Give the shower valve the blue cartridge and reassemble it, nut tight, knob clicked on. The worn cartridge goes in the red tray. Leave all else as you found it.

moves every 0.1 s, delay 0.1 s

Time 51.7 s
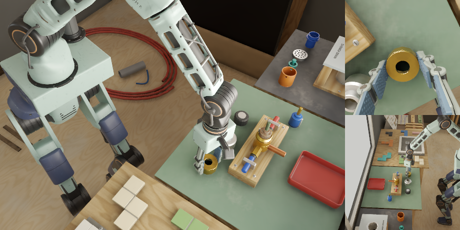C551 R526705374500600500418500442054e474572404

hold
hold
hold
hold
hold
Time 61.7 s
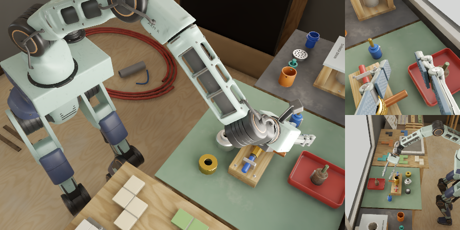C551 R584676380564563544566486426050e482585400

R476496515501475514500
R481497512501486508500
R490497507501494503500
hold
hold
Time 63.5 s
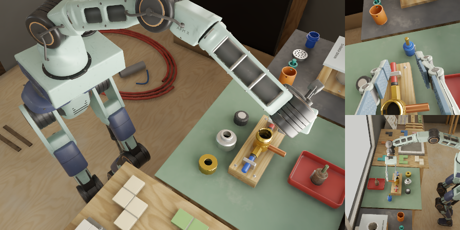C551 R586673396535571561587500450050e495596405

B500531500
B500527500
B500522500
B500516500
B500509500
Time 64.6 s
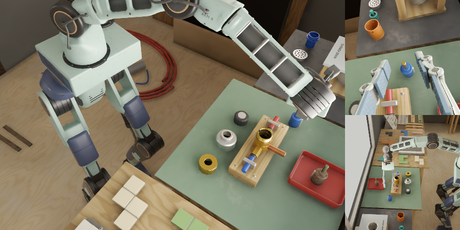C551 R597673407535571561587500450050e508596417

R502517506
R504525509
R504528510
R504529511
R504527509
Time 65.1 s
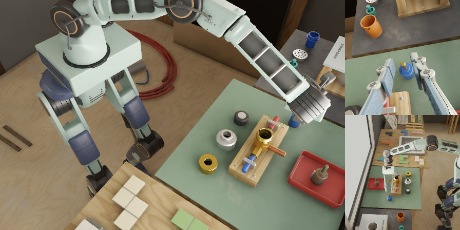C551 R599683410535571561587500450032e510600418

R503521507
R501514505
R500506503
hold
hold
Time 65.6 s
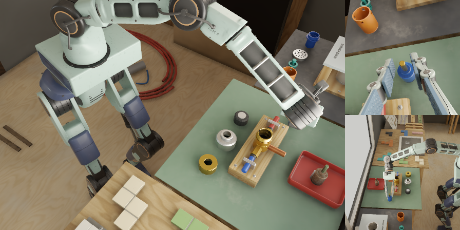C551 R600693414535571561587500450032e512604419

R500500500500500500468
hold
hold
hold
hold
hold
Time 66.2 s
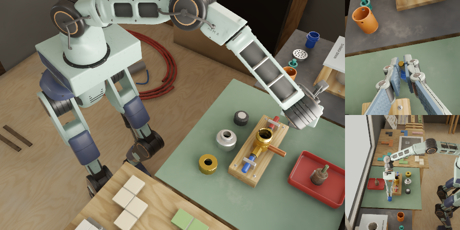C551 R600693414535571561587500450009e512604419

hold
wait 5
R500500499
hold
hold
hold
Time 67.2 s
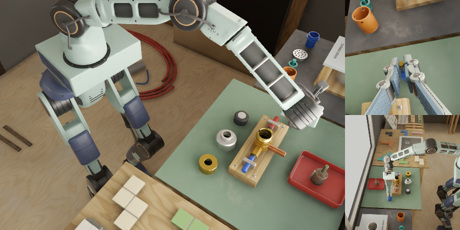C551 R600693414535571561587500450009e512605419

R500490500
R500479500500501500500
R500466500500508500500
R500461500500517500500
R498464497500527500500
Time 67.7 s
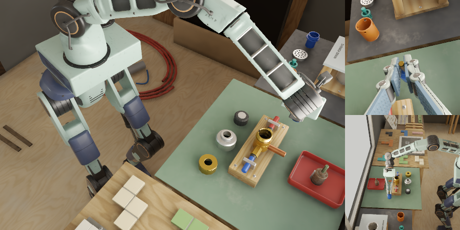C551 R600682414541571558582500442009e510597421

R495473494500535501500
R490480491500540501500
R486486488500542501500
R483491486500544501500
R483494485500545501500e476472535
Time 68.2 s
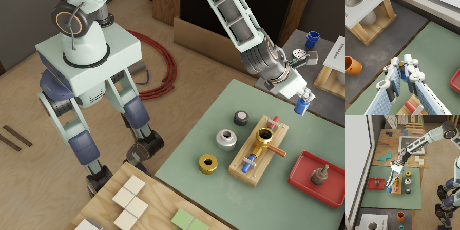C551 R596670409569570517524500403009e495567437

R482496485500545501500e484482539
R482497485500544502500e493494547
R482498485500545502500
R483496486499545501500e506512551
R484494486499545500500e511517542
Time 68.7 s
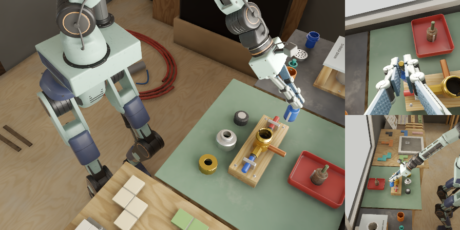C551 R586667401557572461444500417009e488559459

R484494487499544500500e516520528
R484494486499545500500
R483494486499544500500
R482494485499543500500
R481494484499542500500
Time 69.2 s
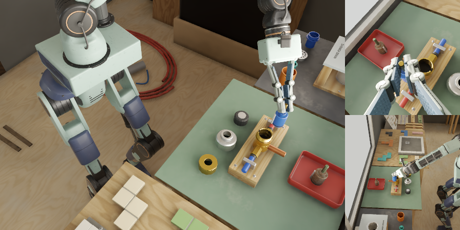C551 R576664394509572431401500487009e497569472

R482497486499536500500
R485500489499527500500
R490504493499517500500
R496509496500509500500
R500508499
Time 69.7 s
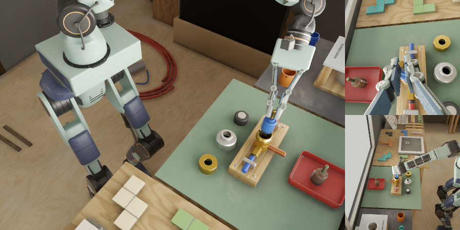C551 R568664388473571435408500538009e509584465

R500503499
R500500500500500500500
hold
hold
R500501499
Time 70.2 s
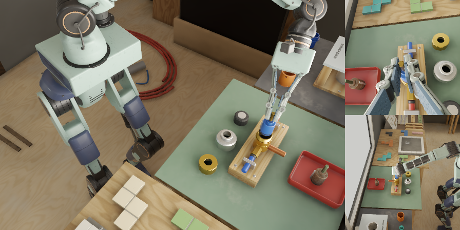C551 R568665388472571436408500540009e510586464

R499502498
R499506498
R500510499
R500511500
R500510500e503507504
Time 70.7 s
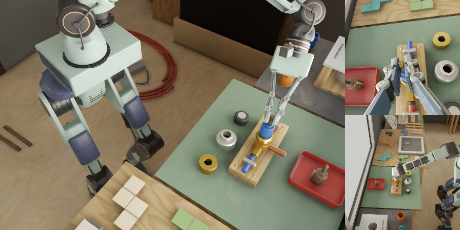C551 R567669387472571436408500540009e511587464

R500506500
hold
hold
R500504500
R500509500
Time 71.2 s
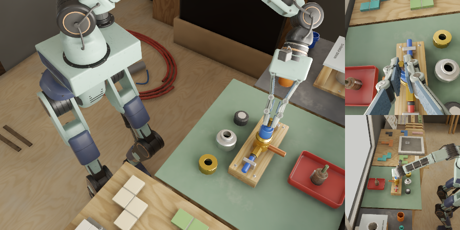C551 R567671387472571436408500540009e512589465

R500512500
R500514500
R500518500
R500518500
hold
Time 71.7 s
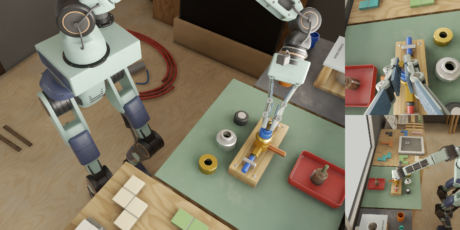C551 R567675387472571435408500540009e513591465

R501512500
hold
hold
R500506500
R500502500501500500525
R500501500
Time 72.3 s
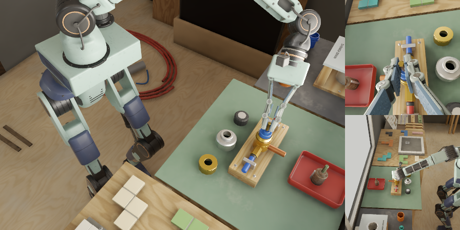C551 R567676387472571435408500540009e513592465

hold
hold
hold
hold
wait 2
R500489500
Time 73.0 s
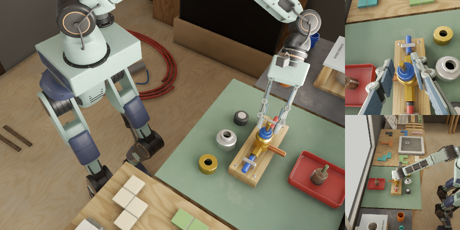C551 R567676387472571436408500540034e513591464

R499479499500500499540
R493479498501503496540
R485485495504507493540
R475499491507513487535
R465511487510519480500
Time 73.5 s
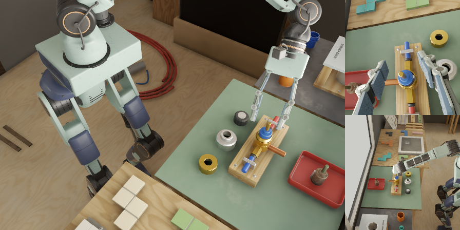C551 R563668386474576441412506547065e509583464

R459519486514525476500
R456521486517531475500e474466468
R456523486520534477500e475473461
R457522486521535480500
R459522486519532484500
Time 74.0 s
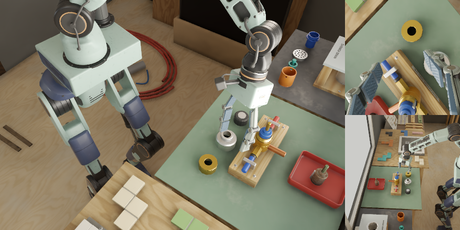C551 R540679378489597477456516588080e496565449

R464523487517526489500
R477522492511516494500
R490519497505507498500
R496511500
hold
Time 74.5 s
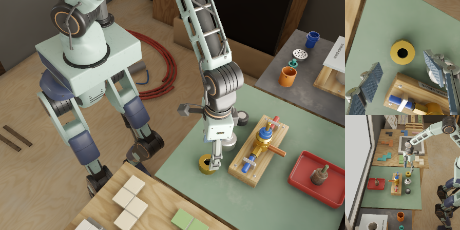C551 R526690374500600500490500599080e489563430

R500500500500500500500
hold
R500502500500500500492
R500510500
R499519500500499500500
R499527500
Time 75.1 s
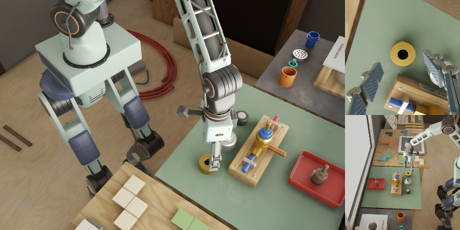C551 R526692374500600500490500599073e490564429

R499529500
R499524500e511513495
R500516501
R500508501
hold
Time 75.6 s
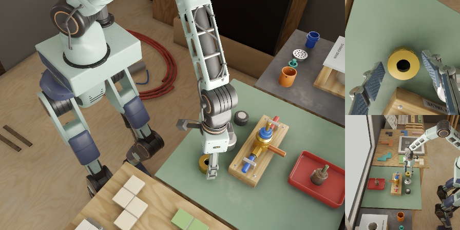C551 R526705374500600500489500599072e495571426

hold
R500500500500499500460
R500500500500499500460
R500500500500500500460
R500500500500501500460
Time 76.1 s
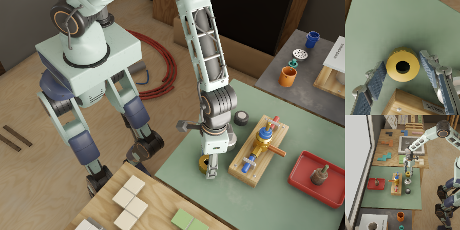C551 R526706374500600500488500599060e496571425

R500500500500500500490
R500500500500500500490
R500500500500500500490
hold
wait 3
R500489500
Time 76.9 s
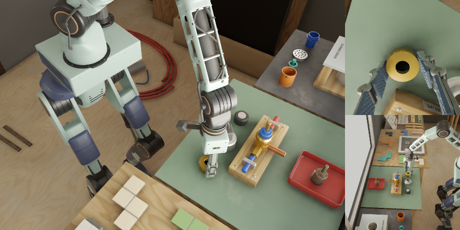C551 R526706374500600500488500599054e496571425

R500476500500499500500
R501461501500492500500
R504452501500484500500
R510451503500474500500
R516458505500466501500
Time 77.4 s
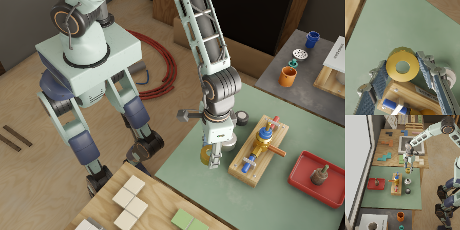C551 R527690374501600500476500597054e488562429

R524464507500460501500e492492505
R531469509500457500500e497497503
R537474511500454499500e501501499
R538479512500454500500
R541481513500454500500
